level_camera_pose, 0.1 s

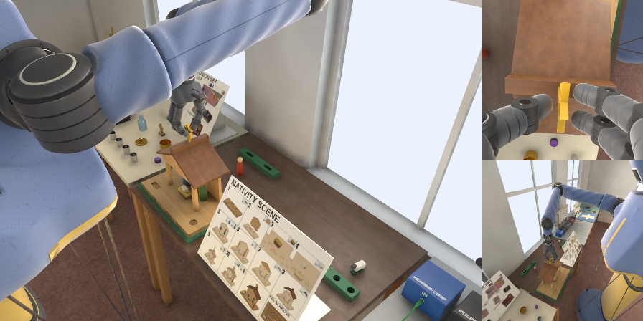R -188 731 1172, -3 100 -1, -77 -3 -64, 19, tips 0 -22 177, 15 20 178, -15 21 178. Base. Camera 1048, 0 60 80, 100 1 0
R453683543497600499423497436019t500500500i500500500m500500500 B500500500

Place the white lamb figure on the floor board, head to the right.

R453678542496600499422496438021t500498500
